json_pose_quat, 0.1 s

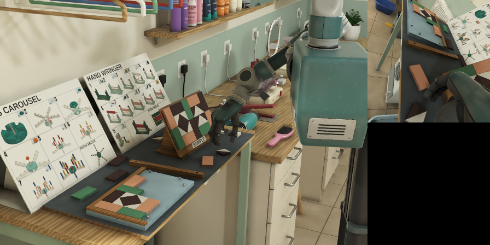R 280 -418 942, 1 1 -100, 77 63 2, 47, tips 15 16 124, 23 78 125, 7 78 125, -10 40 66, -21 39 59. Base. Camera 245 1249 1609, 10 -93 -34, -99 -11 1
{"arm": {"position": [0.280, -0.418, 0.942], "rotation": [0.004, 0.428, 0.904, 0.008], "gripper": 0.047, "thumb": [0.015, 0.016, 0.124], "index": [0.023, 0.078, 0.125], "middle": [0.007, 0.078, 0.125], "ring": [-0.010, 0.040, 0.066], "little": [-0.021, 0.039, 0.059]}, "base": [0.000, 0.000, 0.000]}

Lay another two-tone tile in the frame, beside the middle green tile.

{"arm": {"position": [0.280, -0.417, 0.927], "rotation": [0.004, 0.430, 0.903, 0.008]}, "base": [0.000, 0.000, 0.001]}
